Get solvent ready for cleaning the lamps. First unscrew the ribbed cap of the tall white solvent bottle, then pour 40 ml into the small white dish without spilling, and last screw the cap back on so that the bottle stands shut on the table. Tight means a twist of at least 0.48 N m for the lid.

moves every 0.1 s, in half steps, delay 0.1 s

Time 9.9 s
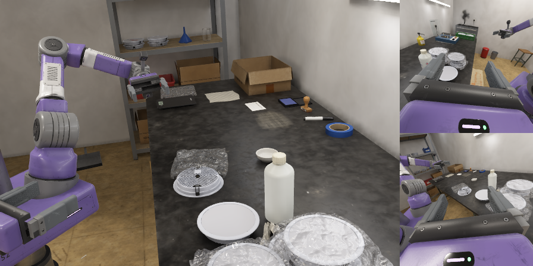C524 R427591398551507586586504449094e348547387 L456589535530507405405505470094e369559578

hold
R502500504499500502500 L504504498
R506502509497500505500 L512508493502498501500
R513504521492500509500 L524516485502494501500
R519504530485502514500 L538528475502488504500
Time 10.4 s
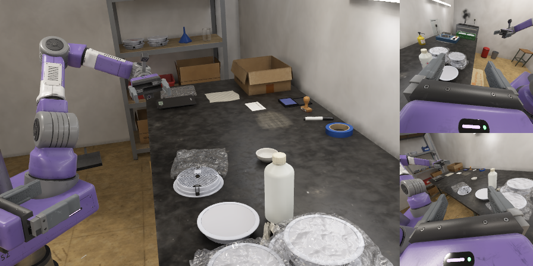C524 R428591400550510586586505449094e348546387 L457590534531508405405505469094e370559578

R527506542482502519500 L553540468506482506500
R532506553477502523500 L566546463507478507500
R534508557475502526500 L571552459507474507500
R535508555475504526500 L574554458507474507500
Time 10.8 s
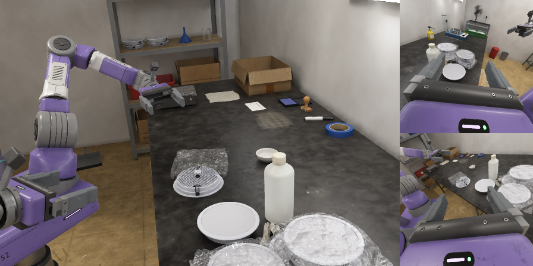C524 R434593410548530582584510447094e348541394 L470599526544512411410502456094e376559579

R535508555475506526500 L573552460507474507500
R535506555473506525500 L574552458506472506500
R534506557473506525500 L574552458506472506500
R532506556473506525500 L573552460506472506500
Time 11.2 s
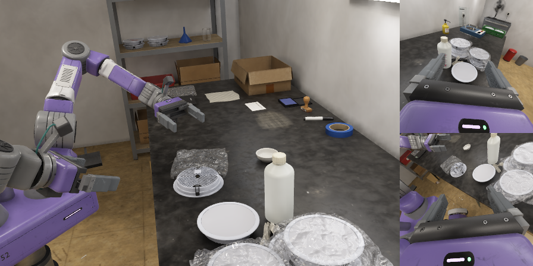C524 R442594422543555572579516441094e350536402 L486610517560518422420500439094e386565583

R534506554473506525500 L573552460506472506500
R534506554473508525500 L571554459507474507500
R535506552474510524500 L572554462506474506500e570670514
R534506554474510524500 L572554462506472506500e580658489
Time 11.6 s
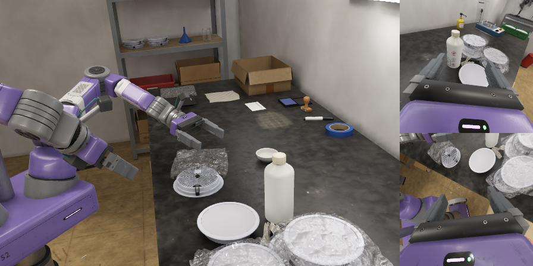C524 R449596434533576556573517434094e357533410 L502622507572525436434500425094e399589590

R532506553472508524500 L572556462506470506500e586620469
R532504553473508523500 L571558463504472505500e587578457
R531504547475510519500 L566558470502476504500e574552458
R525502538479508517500 L558556474501482503500e563532460
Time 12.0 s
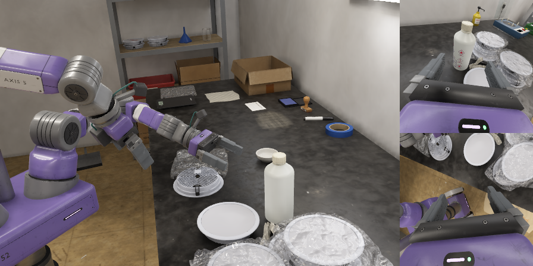C524 R457597446522590537565515426094e368534422 L517635499582530452450500414094e417615585

R516500530484506513500 L542548480502490501500e545518470
R511502519490504508500 L526534486500496500500e528508480
R507500512495502504500 L512518493500498500500
hold
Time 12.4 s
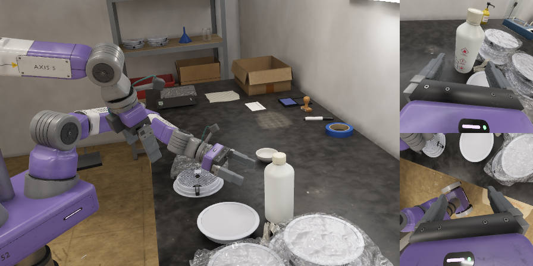C524 R460597452515595526561512422094e376536431 L526644495585531458456500410094e428620578

hold
L500500500
hold
hold
R502502504497500501500 L508504496
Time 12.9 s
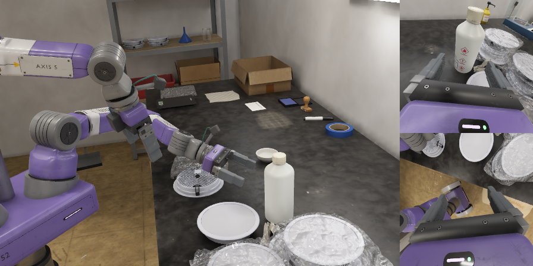C524 R460597452515595526561512421094e377537432 L526644495585531458456500410094e428620578

R504502508495502504500 L519508489e522492486
R510500517491504506500 L539514478e538484475
R516500523487504508500 L555520469e552482463
R520502531482506512500 L564524466e559482453
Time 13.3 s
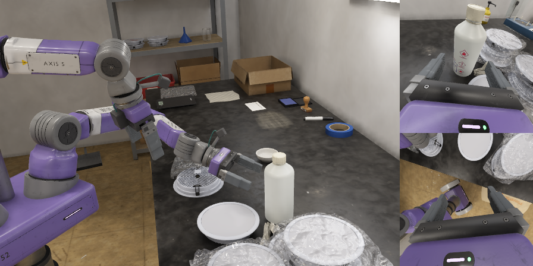C524 R462597454513597521559509420094e379538434 L532647491585531458456500410094e433619575

R524502536480508515500 L566524467e556484449
R523500537479508513500 L557520473e546488454
R519500532481506511500 L546516478e538488458
R513500523487504508500 L537512481e527492467
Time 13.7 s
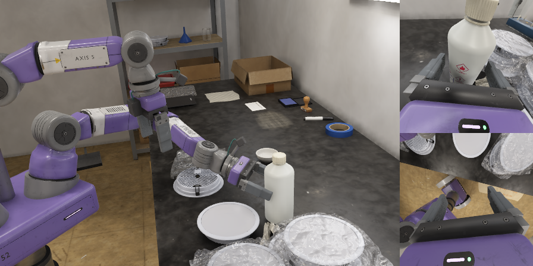C524 R467597462503600505554503416094e390547446 L545652485585531458456500410094e445616564

R508502513492502504500 L530510484e522498471
R504500505 L521508490e512504482
L512504493e508502488
R500500500500500500500
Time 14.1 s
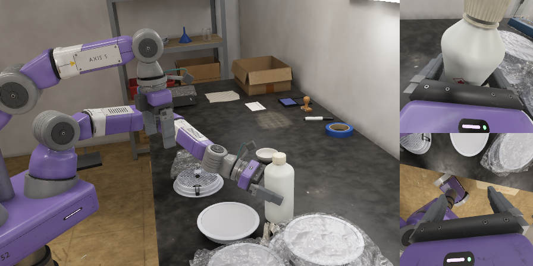C524 R468597465500600500553500415094e396554451 L551654482585531458456500410094e450615558

R500500500 L503500499
R500500500
L500500500500500500493
hold
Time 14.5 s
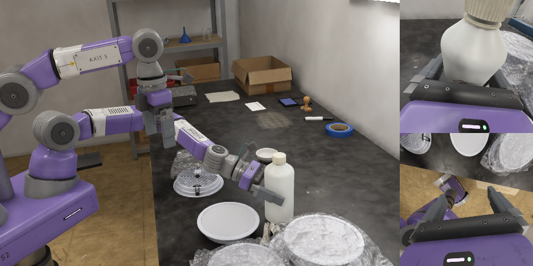C524 R468597465500600500552500415094e396554451 L552654481585531458456500410094e450615557

hold
L500500500500500500493
L500500500500500500493
L500500500500500500493
